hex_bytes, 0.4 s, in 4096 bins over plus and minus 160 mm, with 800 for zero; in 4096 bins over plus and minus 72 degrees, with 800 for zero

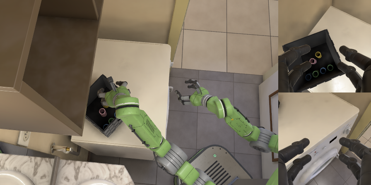R 214 1289 424, -55 64 55, 71 0 71, 55, tips 18 -36 147, 18 35 147, -18 36 147, -18 -36 146. L -121 1076 350, -30 81 51, 89 5 45, 54, tips 18 35 146, 18 -35 146, -18 -35 147, -18 35 146. Camera 2234, -1 95 30, 100 1 0

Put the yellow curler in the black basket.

7FF8057FD8008008008EE8008008008008008008008008008008008007D59BB58E8138987DB927800800800800800800800800800800800800
